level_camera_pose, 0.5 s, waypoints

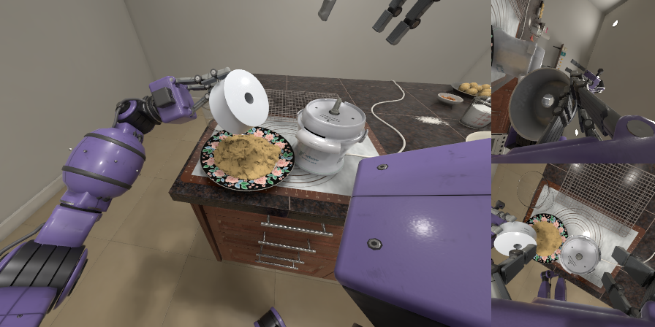R 203 46 397, -22 96 20, 97 20 12, 128. L -41 140 388, 95 -32 8, -30 -76 58, 4. Camera 1262, 0 72 69, 100 0 0
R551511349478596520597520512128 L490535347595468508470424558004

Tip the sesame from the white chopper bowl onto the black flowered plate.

L496530340599488498489406532000
